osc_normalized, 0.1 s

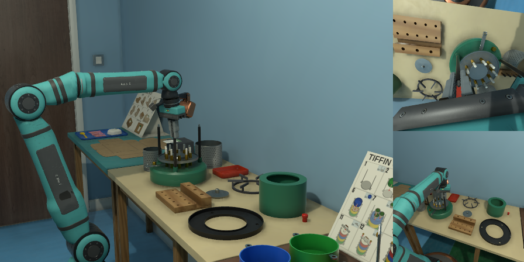R 437 -91 223, 10 0 -100, 0 100 0, 11. Camera -799 -1504 614, 68 71 -20, 72 -70 -2

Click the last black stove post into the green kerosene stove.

[0.000, 0.000, -0.012, 0.000, 0.000, 0.000, 1.00]
